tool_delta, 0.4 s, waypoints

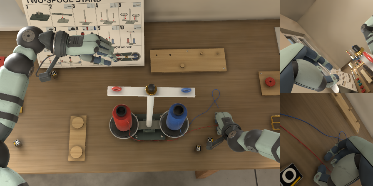R 280 1177 301, 0 100 0, -9 0 100, 5, tips 15 26 90, 15 52 92, 6 36 62, -8 34 56. L -82 747 365, 71 69 -12, -70 72 -2, 6, tips 13 -26 104, 13 -52 105, 5 -37 63, -8 -34 56. Base. Camera 1935, -1 94 35, 100 1 0

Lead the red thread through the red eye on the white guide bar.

R500500501500500500495t500505500i501492500m500500500r500500500 L500500500500500500501t500500501i499499501m500501500r500500499 B500500500
